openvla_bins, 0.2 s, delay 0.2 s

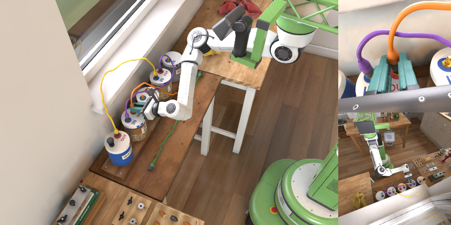R -159 -23 1371, -83 -6 56, 42 -73 54, 18. Base. Camera 2041, -5 -62 -78

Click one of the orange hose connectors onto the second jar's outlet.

128 132 133 128 128 128 0 128 128 128
